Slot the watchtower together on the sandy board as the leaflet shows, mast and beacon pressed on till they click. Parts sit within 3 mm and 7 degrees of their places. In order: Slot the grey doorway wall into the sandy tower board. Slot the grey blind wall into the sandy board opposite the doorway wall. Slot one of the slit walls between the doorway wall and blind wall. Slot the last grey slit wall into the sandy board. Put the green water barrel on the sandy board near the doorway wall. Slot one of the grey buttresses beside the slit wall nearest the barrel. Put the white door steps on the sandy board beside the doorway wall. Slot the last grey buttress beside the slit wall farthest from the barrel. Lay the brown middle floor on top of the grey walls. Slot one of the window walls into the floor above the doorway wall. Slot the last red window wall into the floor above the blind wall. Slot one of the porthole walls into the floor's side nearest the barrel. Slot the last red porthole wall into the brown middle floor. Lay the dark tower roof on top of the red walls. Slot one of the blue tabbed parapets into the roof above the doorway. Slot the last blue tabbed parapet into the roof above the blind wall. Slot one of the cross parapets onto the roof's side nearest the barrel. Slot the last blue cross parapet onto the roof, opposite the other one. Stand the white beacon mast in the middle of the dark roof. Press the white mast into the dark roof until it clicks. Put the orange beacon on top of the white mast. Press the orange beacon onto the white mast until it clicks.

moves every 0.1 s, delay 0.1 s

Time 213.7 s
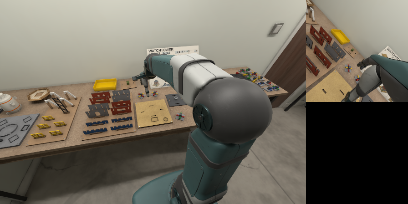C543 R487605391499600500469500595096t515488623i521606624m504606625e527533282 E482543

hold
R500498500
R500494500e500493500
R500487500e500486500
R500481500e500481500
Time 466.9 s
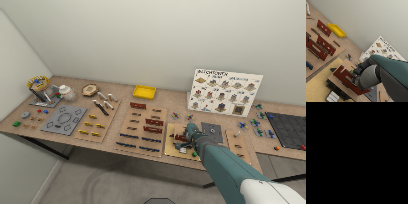C550 R543649317498600506518494598000t515541623i524552625m506553625e533537222 E591550

R500504500
R500503500
hold
hold
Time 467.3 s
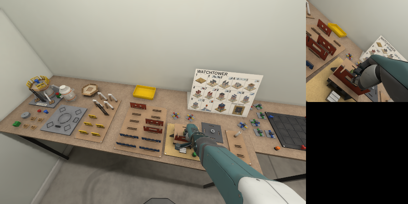C550 R543650317498600506518494598000t515541623i524552625m506553625e533538223 E591550

R500502500
R500503500
R500504500
R500506500
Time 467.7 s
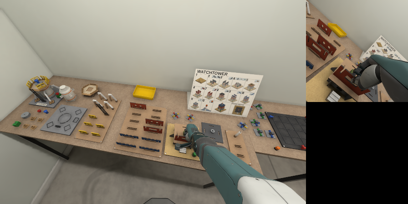C550 R543651317498600506518494598000t515541623i524552625m506553625e533538223 E591550

hold
hold
R500504499
R500502499t504532483i495482491m498483491
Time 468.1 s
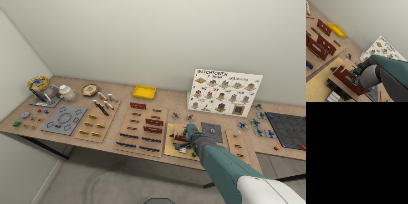C550 R543651317498600507518494598000t515541623i524552625m506553625e533538223 E591550

Rt501512495i498494497m499494497
R500502500t500499500i500501500m500501500
Rt500497500i500503500m500503500
Rt500496500i500505500m500505500
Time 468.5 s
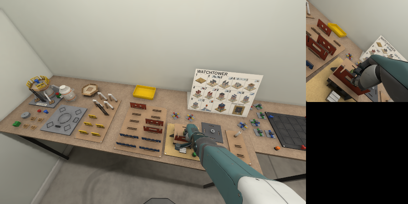C550 R543651317498600506518494598001t515538624i524554625m506554625e533538223 E591550

Rt500493500i500508500m500508500
Rm500506500
Rt500497501i500504500
hold
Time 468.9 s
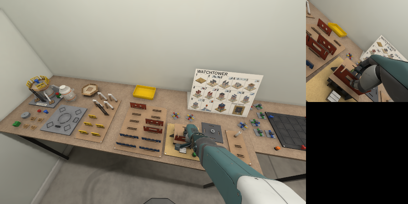C550 R543651317498600506518494598014t515532624i524561625m506561625e533538223 E591550

hold
R499486500
R497475501
R484478507500500503500
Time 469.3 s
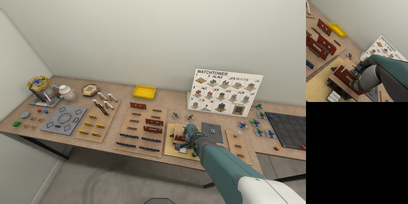C550 R543647317498600506518494598014t515532625i524562625m507562625e532536219 E591550

R470488515500499505500
R460498521500498506500
R455505522500499507500
R454512522500499507500
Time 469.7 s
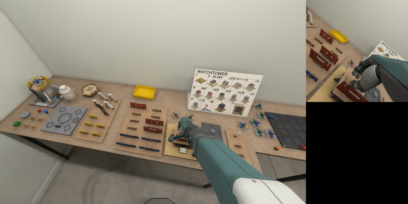C550 R529643324491599506517496598014t515532625i524562625m507562625e529538224 E591550

R454517522500499507500
R454519522500500507500
R455519521500500507500
R459519519500501506500
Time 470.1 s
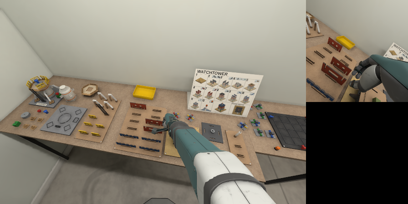C550 R512649332482598505517498599014t515532625i524562625m507562625e525543232 E591550

R465518516499501505500
R479515509500500503500
R493512502
R499507499
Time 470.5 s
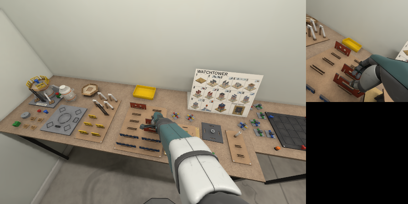C550 R498657339475597504517501599014t515532625i524562625m507562625e520549241 E591550

hold
hold
R500499500
hold
hold
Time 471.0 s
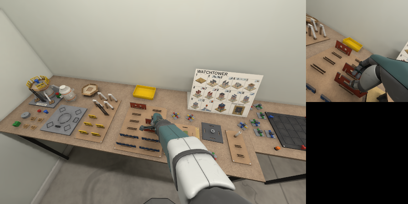C550 R498659339475597504517500599014t515532625i524562625m507562625e519550242 E591550

R500508500
R500517500
R500520500
R500519500
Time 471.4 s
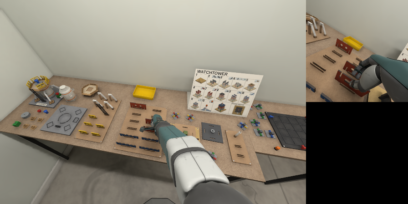C550 R498665339475597504517500599014t515532625i524562625m507562625e519553245 E591550

R500518499
R500518500
R500517500
R500514500
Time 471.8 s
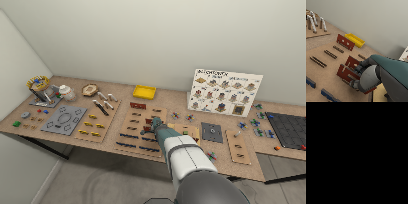C550 R498673339475597504517500599014t515532625i524562625m507562625e518557249 E591550

R501508499
hold
R500499500
Rt500506500i500496500m500495500
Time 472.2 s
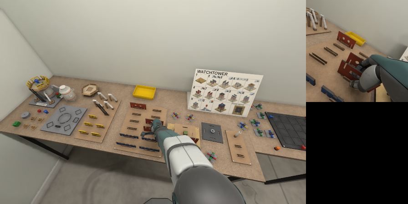C550 R498675339475597504517500599014t515532625i524562625m507562625e518558250 E591550

hold
Rt500506500i500496500m500495500
Rt500506500i500495500m500495500
Rt500505500m500495500
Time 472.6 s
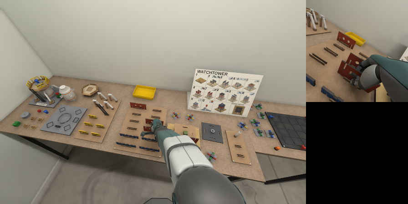C550 R498674339475597504517500599004t515538625i524558625m507557625e518558250 E591550

Rt500503500i500495500m500497500
Rt501510497i499496499m499496498
Rt503529487i497488495m499488493
Rt506543473i495481489m498480487
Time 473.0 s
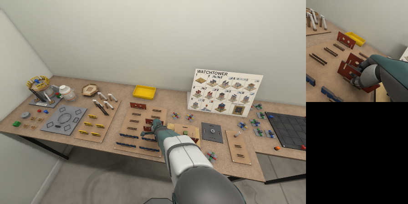C550 R498674339475597505517500599000t515540625i524555626m506555626e518558250 E591550

Rt508546469i494478488m498478486
Rt507546469i495477488m497477485
Rt508544470
hold
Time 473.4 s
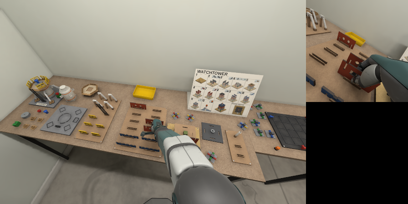C550 R498674339475597504517500599000t515543624i523555625m506554625e518558250 E591550

hold
R500492500
R501482500
R502471499
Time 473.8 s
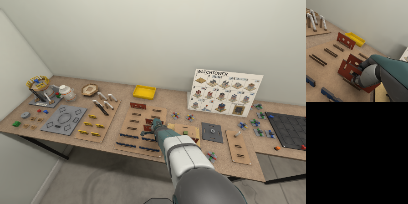C550 R498671339475597505517500599000t515543624i522555625m506554625e519556249 E591550

R504464499501500500500
R507459499503500500500
R509458499504500499500
R508466499
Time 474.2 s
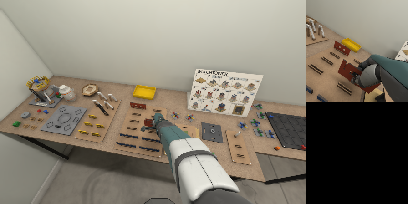C550 R501654339476597509517496598000t515543624i522555625m506554625e521548239 E591550

R506478500501500499500
R503490500501500500500
R501496500t507544471i496476487
R500499500500500500500
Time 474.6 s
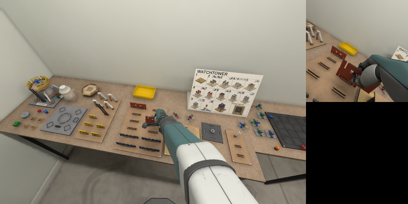C550 R502648339476597510517494598000t515543624i523555625m506554625e522545236 E591550

R500500500
B501500500
B508500500
B521500500
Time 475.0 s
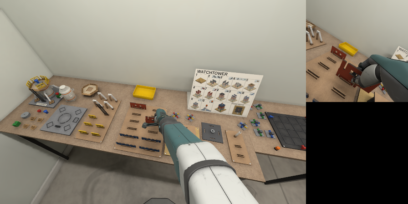C550 R503648339477597510517494598000t515543624i523555625m506554625e523545236 E591550

B536500500
B548500500
B555500500
B558500500
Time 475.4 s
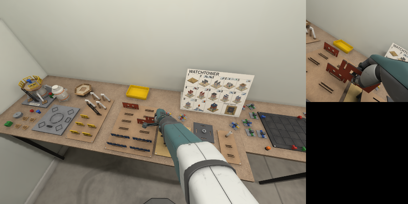C550 R502648339476597510517494598000t515543624i523555625m506554625e522545236 E591550

R500500500 B558500500
B553500500
B543500499
B531500499
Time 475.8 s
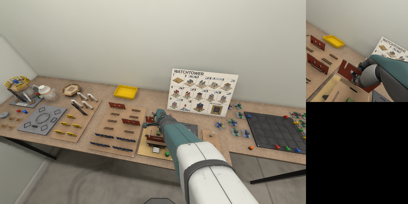C550 R502648339476597510517494598000t515543624i523555625m506554625e519545236 E591550

B516500500
hold
hold
hold
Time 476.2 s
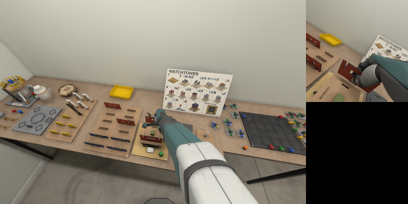C550 R502648339476597510517494598000t515543624i523555625m506554625e522545236 E591550

hold
hold
hold
R495509499502499501500
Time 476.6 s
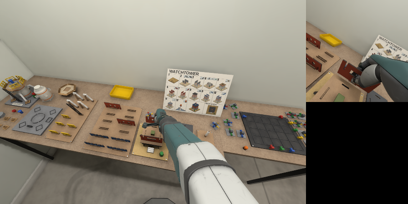C550 R502648339476597510517494598000t515543624i523555625m506554625e522545236 E591550

R491518499504499501500
R492518499
R496513500
R499507500
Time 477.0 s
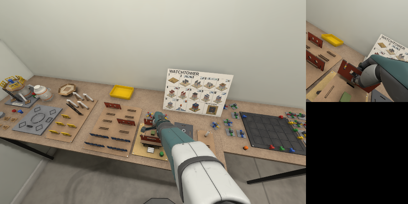C550 R500655339475596513516491598000t515543624i523555625m506554625e520548239 E591550

hold
hold
R500500499
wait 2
Rt506543472i495477488
hold
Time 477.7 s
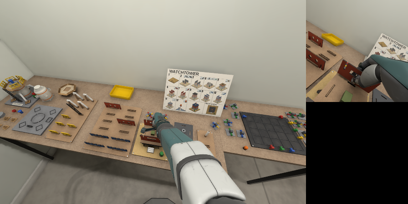C550 R499655339475596513516491598000t515543624i523555625m506554625e520548240 E591550

hold
R500501500
R500503500
R501503499
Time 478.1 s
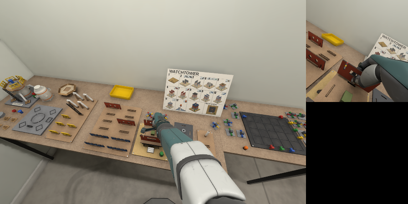C550 R499656339475596513516491598000t514543624i524555625m506555625e520548240 E591550

R501502499
R500502500
R500503500
R500504500
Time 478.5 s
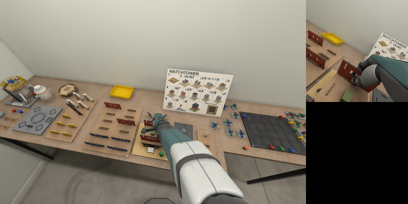C550 R500657339475596513516491598000t514543624i524555625m506555625e520549241 E591550

R500504500
hold
hold
hold
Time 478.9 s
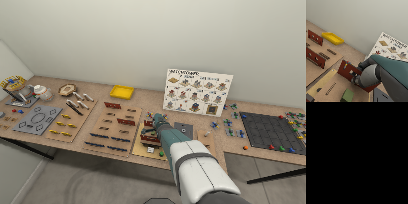C550 R500658339475596513516491598000t515543624i524555625m506554625e520549241 E591550

R500503500
R499505500
R499506500
R499506500
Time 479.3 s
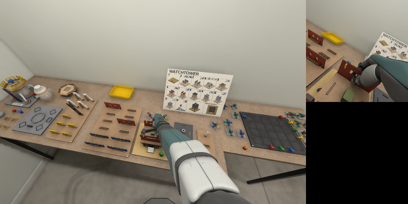C550 R500659339475596513516491598000t515543624i524555625m506554625e520549242 E591550

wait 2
R499504500
R499502500t504534481i496482491m498481489
Rt501513496i499494498m499493497
R500502500t500499500i501501500m500501500
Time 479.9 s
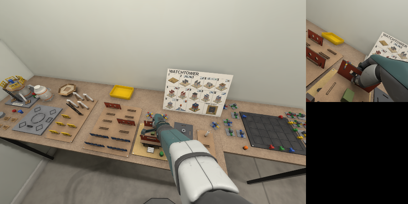C550 R499659339475596513516491598000t514542624i519555625m507555625e520549242 E591550

Rt501497500i505503500m500503500
Rt500496499i502505500m500505500
Rt500491499i501508500m500508500
Rt500491500m500506500
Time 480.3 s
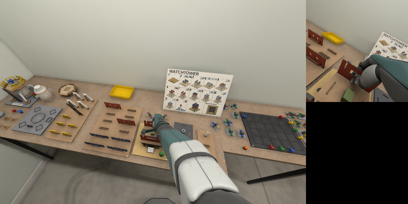C550 R500659339475596513516491598005t515538624i524559625m506558625e520550242 E591550

Rt500494500i500501500m500502500
Rt501499500m500499500
hold
hold
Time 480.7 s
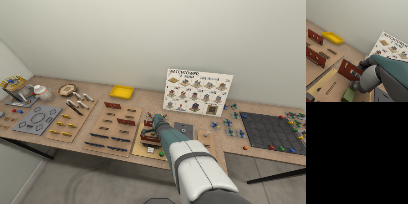C550 R500659339475596513516491598016t515532624i524562625m506562625e520550242 E591550

R500486500
R500471500
R500461499
R500461501500501501500
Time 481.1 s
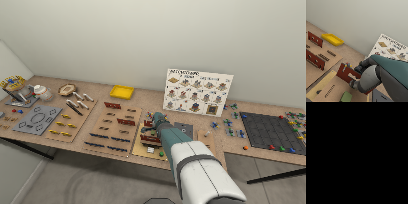C550 R500653339475596513516491598014t515532624i524561625m506562625e521547238 E591550

R502474508500504503500
R505491516501507506500
R508507524501510509500
R511515529501513511500
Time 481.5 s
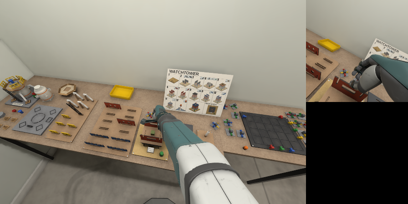C550 R501642344470594516525491597014t515532624i524561625m506562625e522546237 E591550

R512519531502514512500
R512520532503514512500
R512520532503513512500
R512519530502513511500
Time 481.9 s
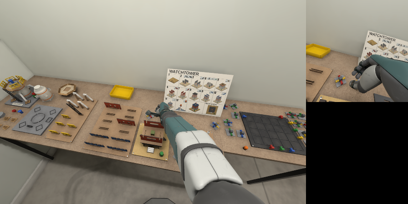C550 R505650358458587525545496589014t515532624i524561625m506562625e523556249 E591550

R510515524502510509500
R507511516502507506500
R504505508501504503500
hold
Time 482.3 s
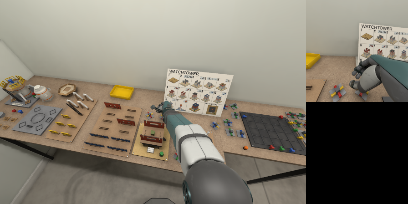C550 R508656367452581533556500583014t515532624i524561625m506562625e524562255 E591550

hold
R501500499
hold
hold
B501500504
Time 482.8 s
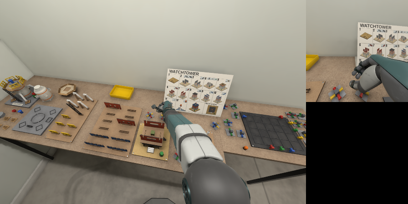C550 R508656368452581533557500582014t515532624i524561625m506562625e524562255 E591550

B505500515
B510500532
R499499500500500500500 B515501547
B519501558
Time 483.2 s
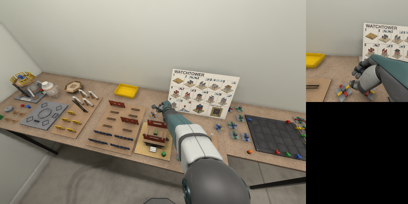C550 R508656368452581533557500582014t515532624i524561625m506562625e524562255 E591550

R499500500 B522501566
B523501569
B523501569
B520501562
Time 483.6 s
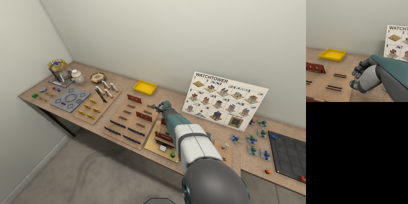C550 R508656368451581533557500582014t515532624i524561625m506562625e524562255 E591550

B517501553
B513501539
B508500524
R501499499
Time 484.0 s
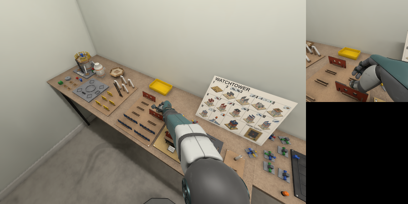C550 R508656368452581533557500582014t515532624i524561625m506562625e523562255 E591550

R501499499
hold
R500500500
hold
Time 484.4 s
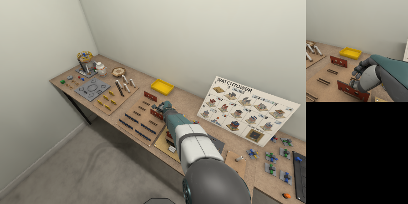C550 R508656368452581533557500582014t515532624i524561625m506562625e524562255 E591550

hold
R496501500500499500500
R493502500
R495504500
R498506500
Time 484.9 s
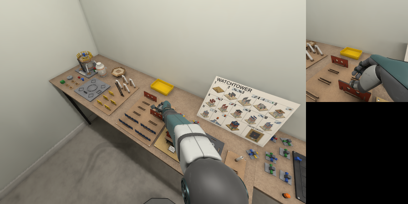C550 R506657368451581533556500583014t515532624i524561625m506562625e523563255 E591550

R500505500
hold
hold
hold
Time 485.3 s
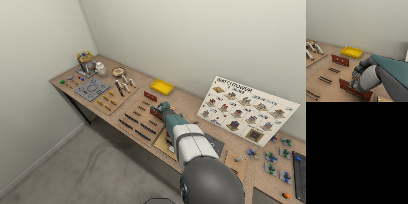C550 R506658368451581533556500583014t515532624i524561625m506562625e523564256 E591550

R500508500
R500517500
R500520500
R500519500
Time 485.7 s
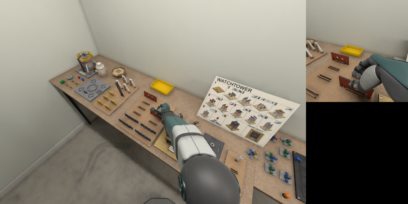C550 R506664368451581532556500583014t515532624i524561625m506562625e523567258 E591550

R500517500
R500515500
R500508500
hold
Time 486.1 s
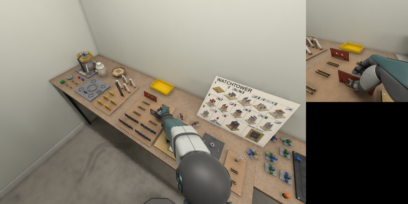C550 R506670368451581532556500583014t515532624i524561625m506562625e523570260 E591550

R500500499
Rt500503501i500496500m500495500
hold
Rt500504500i500495500m500495500
Rt500505500i500495500m500494500
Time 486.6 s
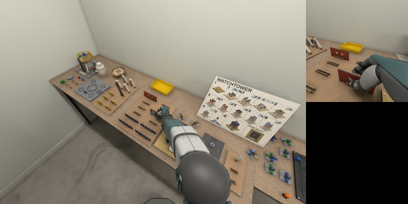C550 R506670368451581533556500583008t515535625i524558625m506558626e523570260 E591550

Rt500505500i500495500m500495500
Rt500505500i500495500m500495500
Rt500508497i499496498m500496497
Rt503526487i497489494m499488492
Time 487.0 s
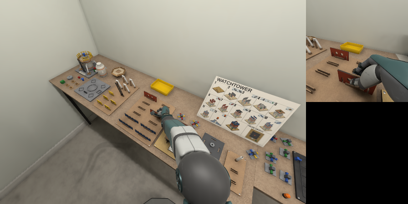C550 R506670368451581533556500583001t515537625i524553626m506554626e523570260 E591550

Rt506541475i495481490m498480487
Rt507543472i495479489m497478486
Ri495478489
Ri495478488
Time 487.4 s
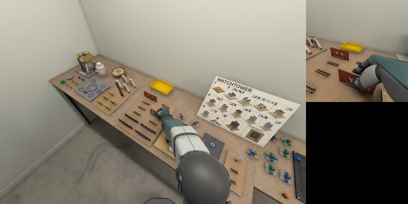C550 R506670368451581533556500583000t515541623i523553625m507553625e523570260 E591550

hold
hold
hold
hold
R499499499
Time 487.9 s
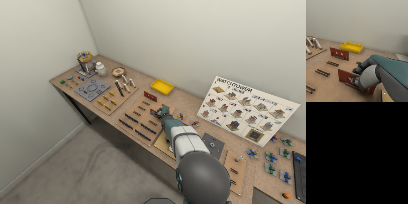C550 R506670368451581533556500583000t516541623i524553625m507553625e523570260 E591550

hold
hold
hold
R499491499
